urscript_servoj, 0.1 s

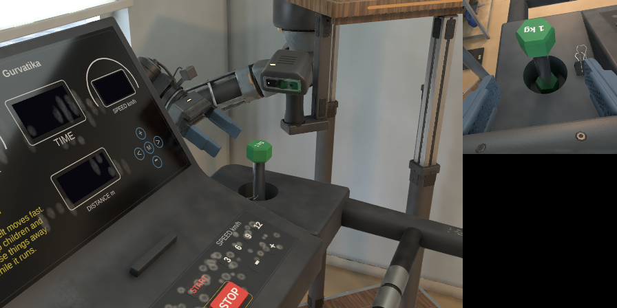R joints 29 65 -62 118 -55 85 -44, 605 263 1136, -62 60 -51, 69 72 0, 94. Torso joints 325. Camera 928 1270 1587, -29 -86 -42, -95 32 -2
servoj([0.5116, 1.1296, -1.0752, 2.0660, -0.9657, 1.4895, -0.7660])
rq_move(0)
set_torso([0.325])

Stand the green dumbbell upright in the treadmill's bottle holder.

halt
